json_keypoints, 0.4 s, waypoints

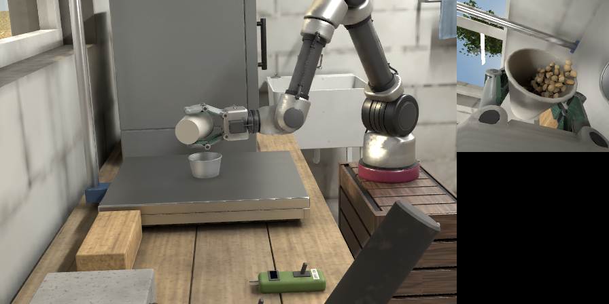R 837 142 181, 99 17 -1, -1 0 -100, 74. Camera 744 1703 528, 0 -97 -26, -100 1 -4
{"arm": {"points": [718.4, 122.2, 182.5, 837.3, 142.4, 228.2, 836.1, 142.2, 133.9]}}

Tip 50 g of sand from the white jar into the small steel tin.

{"arm": {"points": [711.3, 97.6, 183.1, 830.1, 117.7, 226.7, 829.1, 117.6, 136.8]}}
